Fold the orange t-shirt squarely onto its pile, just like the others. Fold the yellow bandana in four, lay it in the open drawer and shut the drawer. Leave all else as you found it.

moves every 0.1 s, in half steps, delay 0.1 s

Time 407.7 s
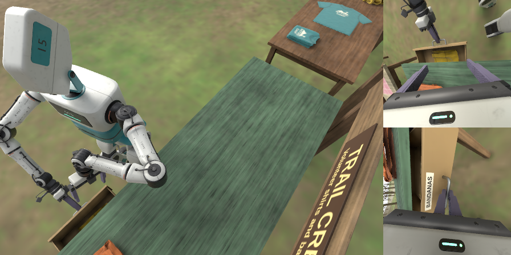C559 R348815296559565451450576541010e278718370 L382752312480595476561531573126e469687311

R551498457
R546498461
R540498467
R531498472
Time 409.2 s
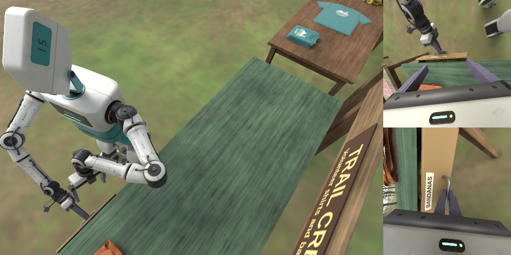C559 R360815286559565452450576541010e291718363 L382752312480595476561531573126e469687311

R514498487
R516498486
R516498486
R516498486
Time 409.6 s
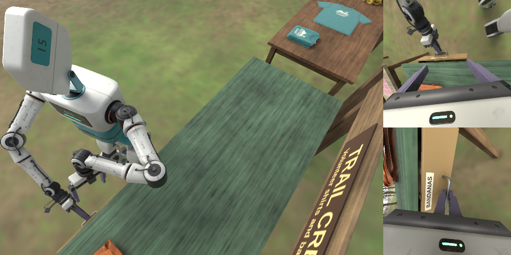C559 R361815285559565452450576541010e292718362 L382752312480595476561531573126e469687311

R514498487
R514498487
R514498487
R516498486
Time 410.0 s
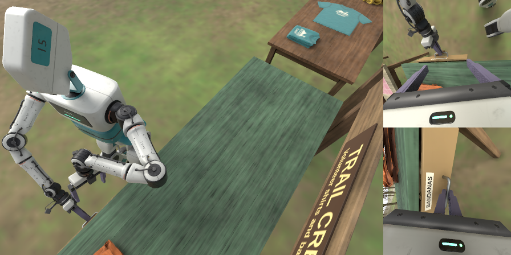C559 R363815284559565452450576541010e294718361 L382752312480595476561531573126e469687311

R516498486
R514498487
R514498487
R514498487
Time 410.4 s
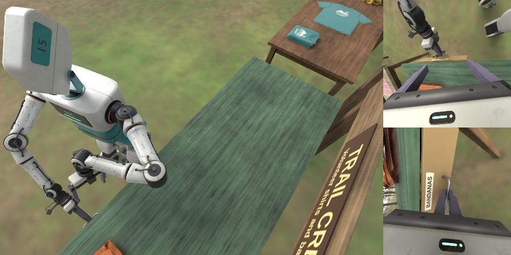C559 R364815283559565452450576541010e296718361 L382752312480595476561531573126e469687311

R516498486
R516498486
R514498487
R514498487
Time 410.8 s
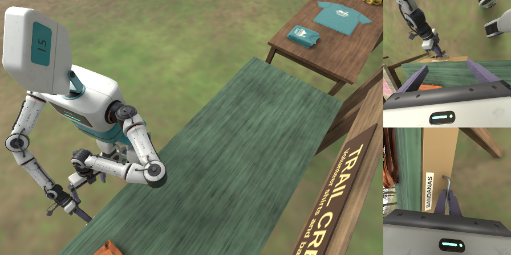C559 R365815282559565452450576541010e298718360 L382752312480595476561531573126e469687311

R514498487
R516498486
R516498486
R514498487
